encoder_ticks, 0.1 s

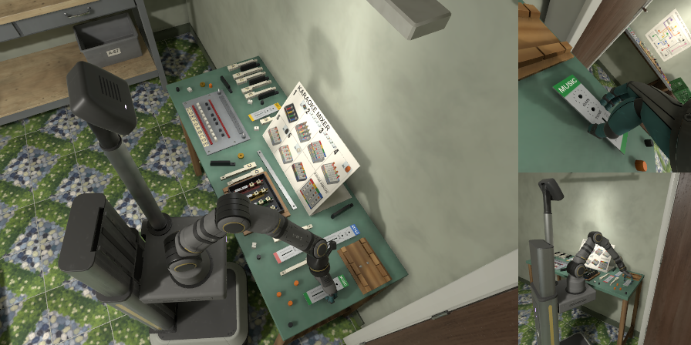R joints -11 32 -14 106 -48 37 105, 512 -96 17, 0 0 -100, 39 -92 0, 36, tips 13 14 105, 20 63 105, 5 63 105. Torso joints 503. Base. Camera 260 -355 1247, 4 51 -86, 100 -5 1
1921,2409,1892,3259,1504,2470,3247,36,13,14,105,20,63,105,5,63,105,503,0,0,2048

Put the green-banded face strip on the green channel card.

1930,2333,1908,3257,1539,2533,3178,22,14,27,103,19,55,104,5,56,103,503,0,0,2048
